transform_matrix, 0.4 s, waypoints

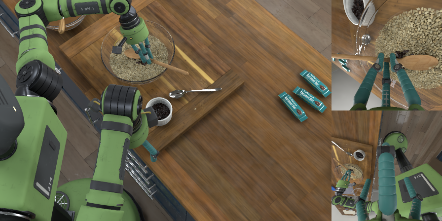R 348 30 418, 0 0 -100, 0 -100 0, 102. L 318 467 116, 33 -32 -89, -94 1 -35, 17. Camera 476 -311 1336, -6 43 -90, 100 8 -3
right matrix: 1.000 0.001 0.000 0.348 0.001 -1.000 0.001 0.030 0.000 -0.001 -1.000 0.418; gripper: 0.102
left matrix: -0.123 -0.935 0.331 0.318 -0.949 0.014 -0.316 0.467 0.291 -0.353 -0.889 0.116; gripper: 0.017

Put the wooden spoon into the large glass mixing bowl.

left matrix: -0.124 -0.935 0.333 0.306 -0.948 0.013 -0.317 0.475 0.292 -0.355 -0.888 0.108; gripper: 0.033
